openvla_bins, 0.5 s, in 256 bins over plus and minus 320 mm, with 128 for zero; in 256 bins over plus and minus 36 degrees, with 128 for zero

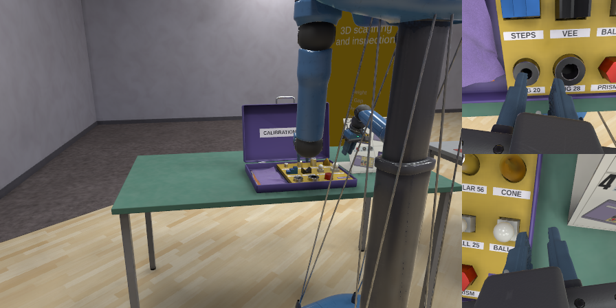R 585 -12 1645, -13 81 57, 91 -13 40, 22. L 335 22 1524, 2 91 41, 100 2 -9, 28. Base. Camera 594, -1 -96 -29

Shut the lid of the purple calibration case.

128 128 128 128 128 128 61 128 128 128 128 128 128 75 100 123 78
